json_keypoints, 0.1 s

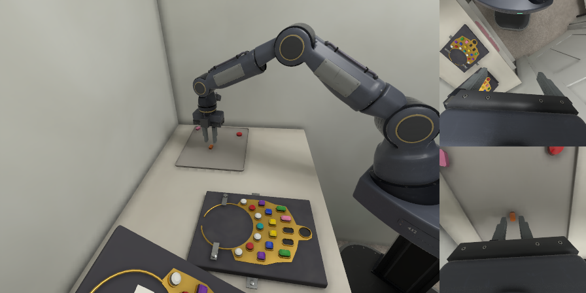R 295 -724 46, 0 1 -100, -51 86 1, 26. L 376 31 467, 0 0 -100, 0 100 0, 110. Base. Camera 722 -117 518, -50 -65 -57, -77 64 -5
{"right": {"points": [295.9, -725.5, 165.9, 307.1, -744.1, 45.7, 283.6, -704.7, 46.2]}, "left": {"points": [376.2, 30.7, 586.7, 376.0, 95.8, 466.7, 376.0, -34.2, 466.6]}, "base": [0.0, 0.0, 0.000]}

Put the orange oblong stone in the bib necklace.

{"right": {"points": [296.1, -725.3, 162.7, 307.4, -743.8, 42.5, 283.5, -704.6, 43.0]}, "left": {"points": [376.1, 30.4, 586.6, 376.0, 95.5, 466.7, 376.0, -34.5, 466.6]}}
